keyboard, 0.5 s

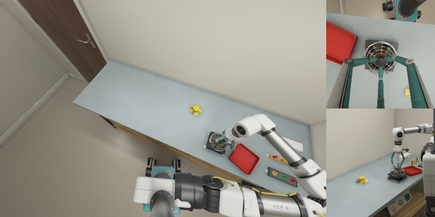R 385 837 176, 0 100 0, -67 0 74, 23, tips 0 -18 199, 16 9 199, -15 9 199. Base. Camera 935, -1 89 45, 100 1 0

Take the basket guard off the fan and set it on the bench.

> r8 z8 thumb 0 3 -2 index -3 -2 -3 middle 2 -2 -3
